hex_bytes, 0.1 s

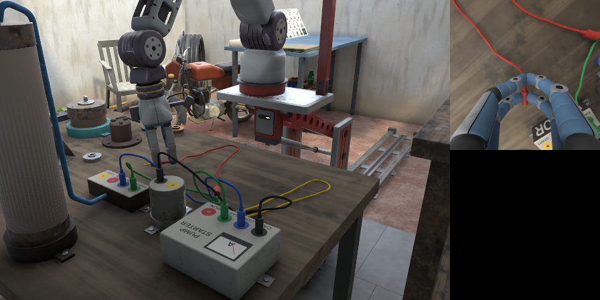R -146 355 826, 12 99 -2, 28 -6 -96, 0, tips 18 -1 147, 18 8 148, -18 10 145, -18 -11 145. Camera 395, 0 38 93, 100 1 0

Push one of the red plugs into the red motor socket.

80981B78D76D8598A0FFF8007D282D80084184780084183A8007BF83A
